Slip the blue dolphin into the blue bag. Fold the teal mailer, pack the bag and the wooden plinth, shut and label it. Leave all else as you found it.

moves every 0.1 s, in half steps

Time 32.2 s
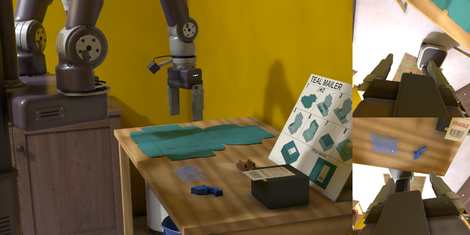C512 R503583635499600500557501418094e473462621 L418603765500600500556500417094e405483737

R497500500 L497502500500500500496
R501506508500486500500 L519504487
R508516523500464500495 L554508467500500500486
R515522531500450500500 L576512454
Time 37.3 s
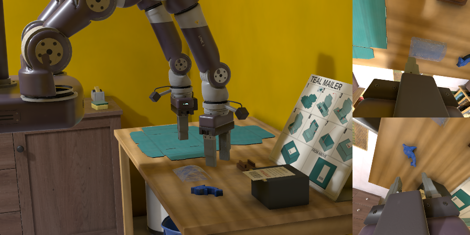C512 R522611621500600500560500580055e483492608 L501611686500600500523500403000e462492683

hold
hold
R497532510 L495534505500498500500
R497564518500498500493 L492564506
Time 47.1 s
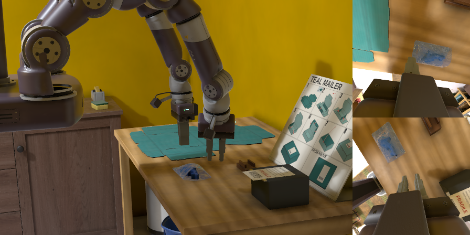C512 R523612636499592538599507485017e485498604 L503614691502600500525500403000e463497686

R543496458483562508493 L545462569501502496500
R545494457484562506500 L553478584502502494500
R543494456486562506496 L556482588502500492500
R542494456486562506500 L556484588504500493500
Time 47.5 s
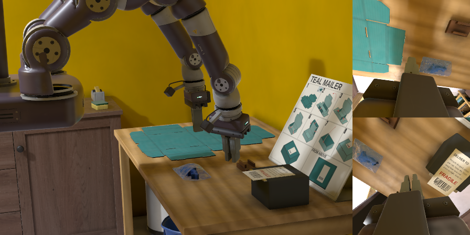C512 R534610627508596525581508442009e487496602 L516609709506600501525499403000e463497695

R544494454485562508500 L552486583504500493500
R544494454485562508500 L529492552
R544494454484562506491 L507496521
R542492454484562506500
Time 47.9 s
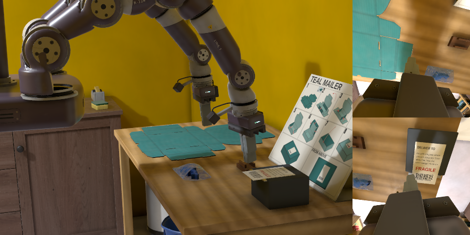C512 R545609617510599510545504411000e489497600 L522608718508600502525500403000e464501701

R539492457486560506500
R522496473490538506500
R505500491
hold
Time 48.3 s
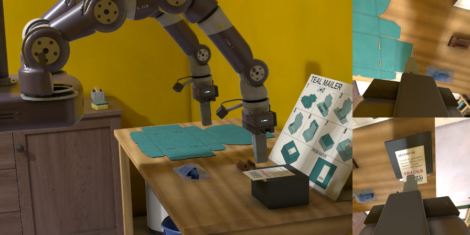C512 R550608612508600502524500403000e492500600 L522608717508600502525500403000e464501700

R494500500499500498500e514542502 Le524532505
Re515542504 Le524534505
hold
hold
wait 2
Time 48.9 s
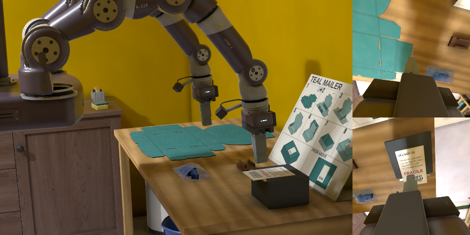C512 R549608612509600502524500403000e491500600 L522608717508600502525500403000e465500701

L494502498
hold
hold
hold
B500502500
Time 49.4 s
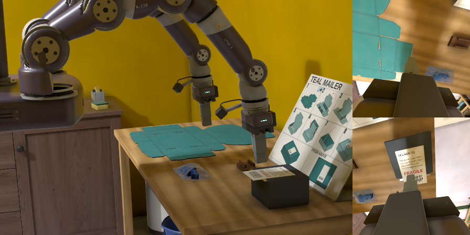C512 R549608612509600502524500403000e491500600 L522608717508600502525500403000e465500701

B501508500
B501516500
R494498507 B502525500
B503534500
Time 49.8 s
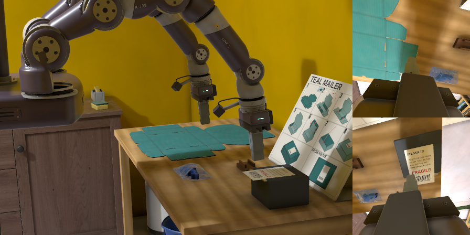C512 R548608620509600502524500403000e490500606 L521608725508600502525500403000e464501707

B503542500
B503549500
B504554500
B505559501
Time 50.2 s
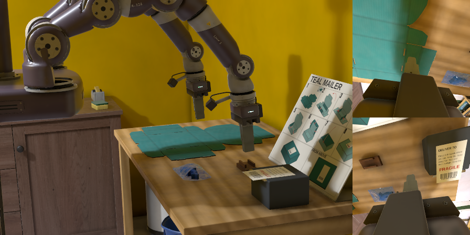C512 R544608642509600502524500403000e487500627 L517608747508600502525500403000e460500727

B505564501
B505568501
B505569501
B505570501
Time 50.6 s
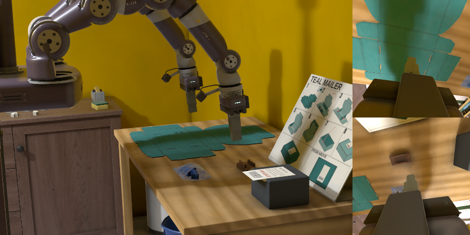C512 R539608672509600501524499403000e482500655 L511608778509600502525499403000e456500755

B505570501
B504568500
B504566500
R505506489 B505562500
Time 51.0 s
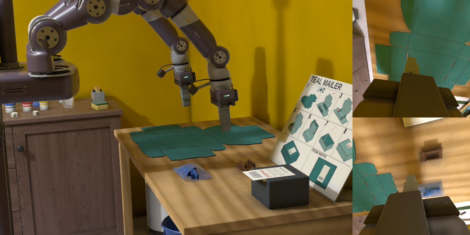C512 R535608701509600502524500403000e479502683 L507608806508600502525500403000e452501784

B504557499
L498502499 B503551499
B502545500
B502538500
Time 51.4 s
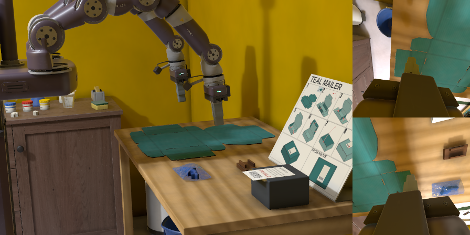C512 R531608722509600502524500403000e475503706 L503608827508600502525500403000e449503807

R503502503 B502530500
L502502501 B502522500
R501502498 B501513500
hold
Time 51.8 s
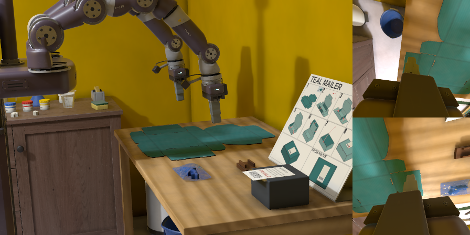C512 R530608730509600502524499403000e474505717 L502608835508600502525500403000e447504817

hold
hold
hold
hold
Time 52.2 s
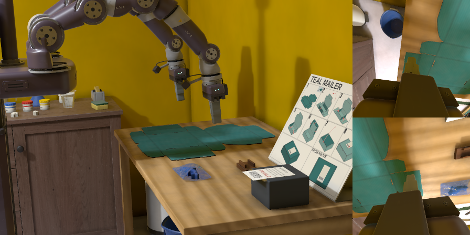C512 R530609730509600502524500403000e474505717 L502608835508600502525500403000e447505818

L498498499
hold
hold
R502536494499500504500 L502534494499500504500
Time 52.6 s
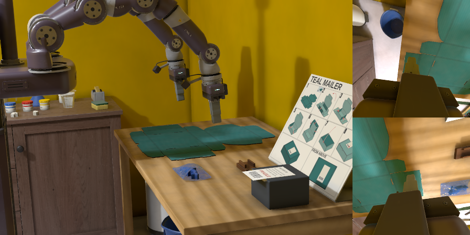C512 R530609730509600502524500403000e474505717 L502609835508600502525500403000e447505818

R505570491497500510500 L505570491497500510500
R507586490499500512500 L506586487499500512500
R507582490499500510500 L505580489500500508500
R500570492 L500568492499500504500
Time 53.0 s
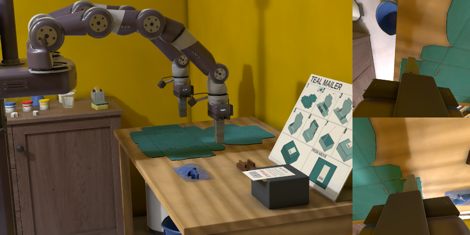C512 R532627728500600500524500403000e478524717 L504627833500600500525500403000e452522818

R497554495500500500500 L499554496
R496536499 L496536499
R496520499 L496520499
R499512498 L498510499
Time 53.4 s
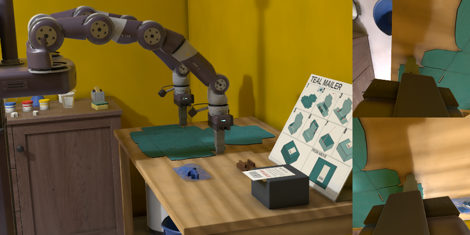C512 R532634728500600500525500403000e478533717 L504634833500600500525500403000e452531818

R499510498 L499508498
hold
hold
R496502499 L497502497
